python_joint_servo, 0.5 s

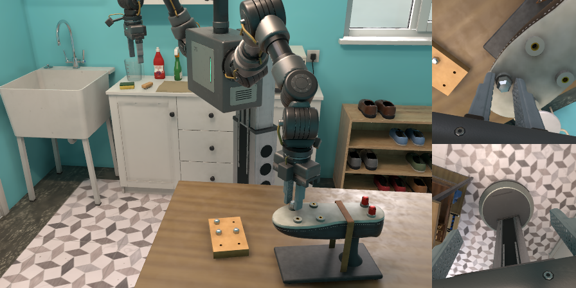R joints 159 7 -123 113 -40 54 -159, 381 -64 399, 0 0 -100, 0 -100 0, 110. L joints -29 136 -69 88 19 41 -53, 239 772 185, 0 0 -100, -15 99 0, 24. Torso joints 739. Camera 765 1437 726, -39 -82 -42, -90 44 -1
right.servo_j([2.769, 0.130, -2.138, 1.973, -0.693, 0.950, -2.776])
right.gripper.move(0.110)
left.servo_j([-0.514, 2.373, -1.211, 1.531, 0.338, 0.714, -0.926])
left.gripper.move(0.024)
torso.move(0.739)

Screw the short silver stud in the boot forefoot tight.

right.servo_j([2.767, 0.130, -2.139, 1.974, -0.693, 0.947, -2.776])
left.servo_j([-0.346, 2.321, -1.081, 1.538, -0.035, 0.730, 0.050])
